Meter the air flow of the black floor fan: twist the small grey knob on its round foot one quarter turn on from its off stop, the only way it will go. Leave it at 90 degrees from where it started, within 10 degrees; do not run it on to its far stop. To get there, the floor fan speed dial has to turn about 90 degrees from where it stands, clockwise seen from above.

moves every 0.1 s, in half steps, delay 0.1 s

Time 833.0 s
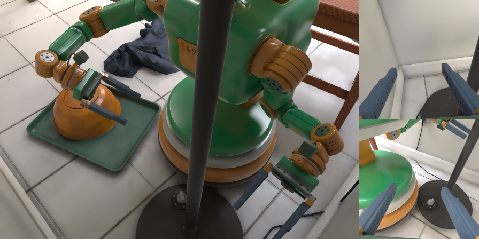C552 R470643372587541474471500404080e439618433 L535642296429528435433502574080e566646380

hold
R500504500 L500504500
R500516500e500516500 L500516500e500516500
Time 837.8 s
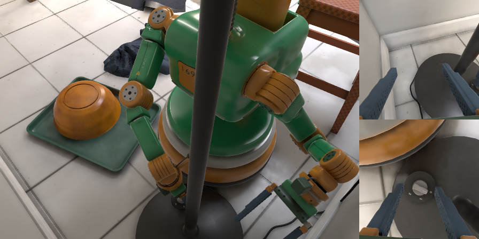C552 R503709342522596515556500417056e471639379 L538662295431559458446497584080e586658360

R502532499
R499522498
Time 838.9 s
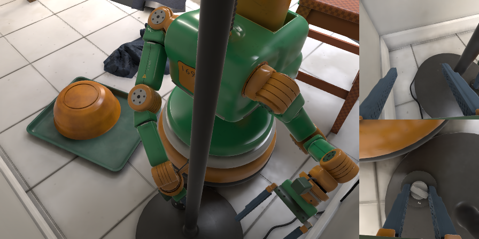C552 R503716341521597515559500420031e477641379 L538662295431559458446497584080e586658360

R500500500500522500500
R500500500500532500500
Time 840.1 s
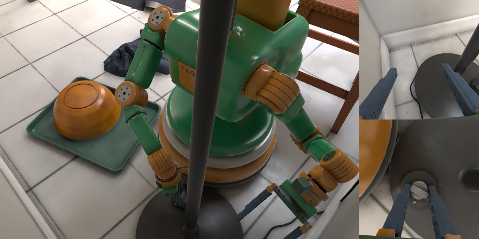C552 R503716341525597498491500400031e466646386 L538662295431559458446497584080e586658360

R498500501497538500500
R500500503497538500500
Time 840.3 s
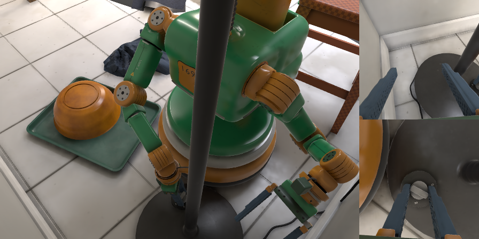C552 R503715341525597494478500403031e465647388 L538662295431559458446497584080e586658360

R500500503497538500500
R500500503498538501500
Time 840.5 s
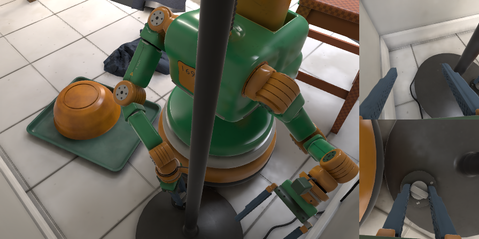C552 R503715341524597491464500407031e464649390 L538662295431559458446497584080e586658360

R500500503498536501500e494506512
R500500503498538501500
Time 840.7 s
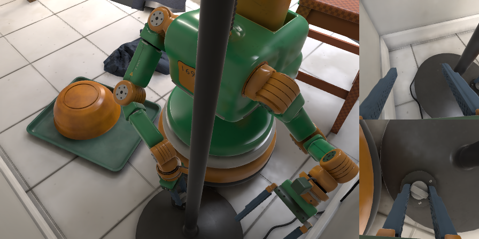C552 R503715341522597488451500413031e464650391 L538662295431559458446497584080e586658360

R500500503498538501500
R501500502498538501500e515528522
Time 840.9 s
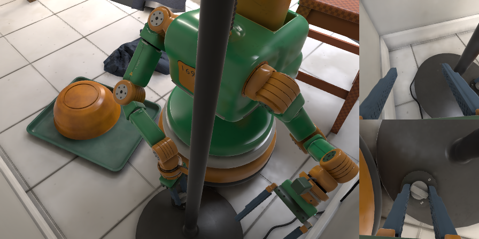C552 R503715341520597485440500420031e464650392 L538662295431559458446497584080e586658360

R501500502497536500500e528540529
R501500502497530500500e538542531
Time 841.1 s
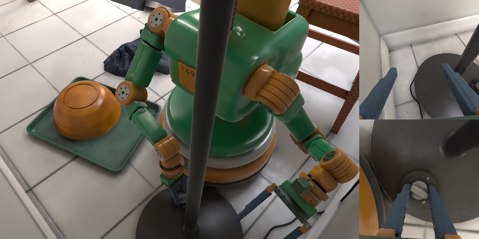C552 R503715341518597482429500429031e465652394 L538662295431559458446497584080e586658360

R502500503498524501500e540536527
R501502504500514500500
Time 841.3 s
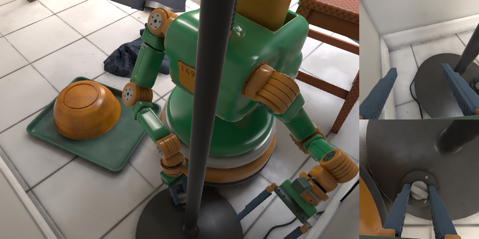C552 R503715341516597480422500437031e468657397 L538662295431559458446497584080e586658360

hold
hold
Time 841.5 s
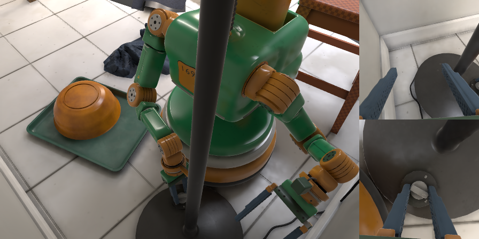C552 R503715341516596479419500441031e471659399 L538662295431559458446497584080e586658360

hold
hold
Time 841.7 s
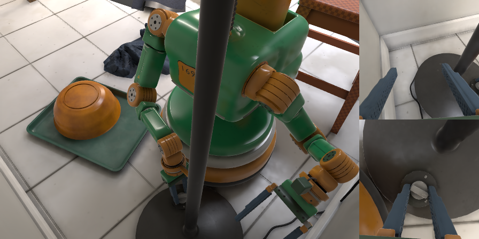C552 R503715341516596479419500441031e471659399 L538662295431559458446497584080e586658360

hold
hold
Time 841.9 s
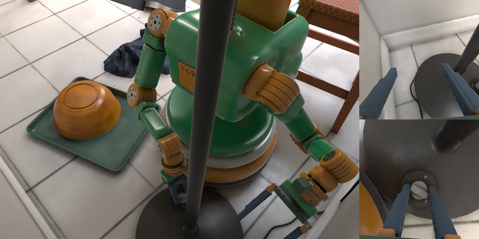C552 R503715341516596479419500441031e471659399 L538662295431559458446497584080e586658360

hold
hold
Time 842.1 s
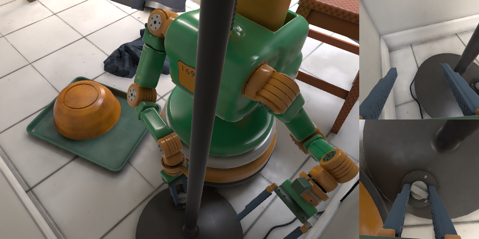C552 R503715341516596479419500441031e471659399 L538662295431559458446497584080e586658360

hold
hold
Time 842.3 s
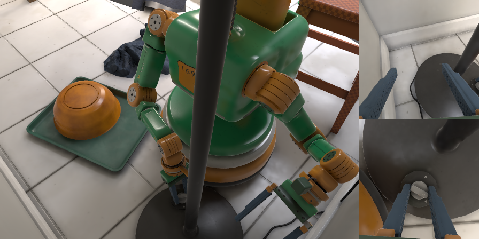C552 R503715341516596479419500441031e471659399 L538662295431559458446497584080e586658360

hold
hold
